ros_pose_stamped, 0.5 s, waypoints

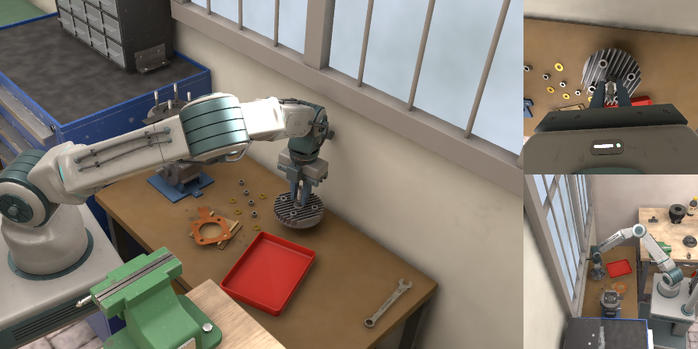R 619 -99 83, 0 1 -100, 32 -95 -1, 19. Base. Camera -38 -881 943, 45 65 -61, 83 -56 2
pose: {position: {x: 0.6190, y: -0.0985, z: 0.0834}, orientation: {x: -0.987, y: -0.161, z: 0.001, w: 0.007}}
gripper: {position: 0.0194}
base: {forward: 0.0000, left: 0.0000, turn_left: 0.000}

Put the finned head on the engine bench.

pose: {position: {x: 0.6185, y: -0.0980, z: 0.0512}, orientation: {x: -0.988, y: -0.157, z: 0.001, w: 0.007}}
gripper: {position: 0.0000}
